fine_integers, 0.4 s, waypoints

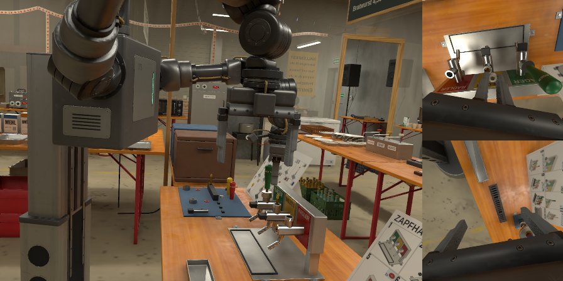R 437 -361 1170, 0 0 -100, 99 17 0, 110. L 527 149 1005, 0 0 -100, 11 99 0, 15. Base. Camera 409 -989 1287, -8 99 -15, 99 9 7
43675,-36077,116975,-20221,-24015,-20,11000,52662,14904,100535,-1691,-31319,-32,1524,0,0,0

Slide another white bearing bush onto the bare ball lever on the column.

43674,-36047,116964,-20216,-24014,-20,11000,54086,13590,98898,-1711,-31395,-32,908,2,6,-3
